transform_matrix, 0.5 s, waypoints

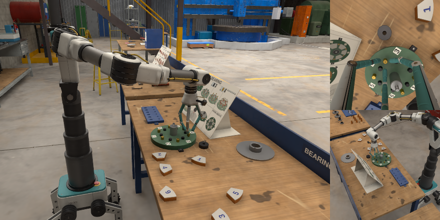R 574 -376 882, 0 1 -100, -100 0 0, 32, tips 0 -22 200, 19 11 199, -20 11 199. Base. Camera 124 -1410 1434, 28 89 -37, 96 -29 1
matrix: 0.003 -1.000 0.005 0.574 -1.000 -0.003 0.014 -0.376 -0.014 -0.005 -1.000 0.882; gripper: 0.032; thumb: 0.000 -0.022 0.200; index: 0.019 0.011 0.199; middle: -0.020 0.011 0.199
base: 0.000 0.000 0.000

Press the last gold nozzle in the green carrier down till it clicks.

matrix: 0.003 -1.000 -0.004 0.573 -1.000 -0.003 0.000 -0.378 0.000 0.004 -1.000 0.883; gripper: 0.026; thumb: 0.000 -0.017 0.200; index: 0.017 0.010 0.200; middle: -0.016 0.009 0.199
